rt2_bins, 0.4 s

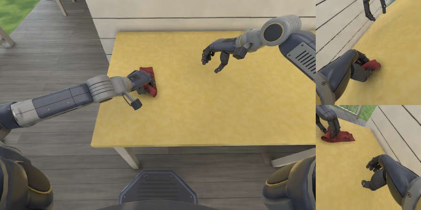R 544 -215 903, 5 5 -100, 76 65 7, 43, tips 15 18 125, 21 76 125, 4 76 126, -12 77 121, -28 78 109. L 486 42 819, 24 -20 -95, -73 61 -32, 6, tips 17 -43 120, 21 -65 125, 4 -64 124, -13 -63 122, -27 -64 109. Base. Head 0 58. Camera 102 0 1313, 53 0 -85, 0 -100 0

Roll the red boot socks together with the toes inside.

0 128 128 128 128 128 128 139 128 128 128 128 128 128 128 128 128 128 128 128 128 128 128 129 126 128 121 120 128 255 126 136 134 128 124 131 128 127 130 128 130 127 128 130 128 128 128 128 128 128
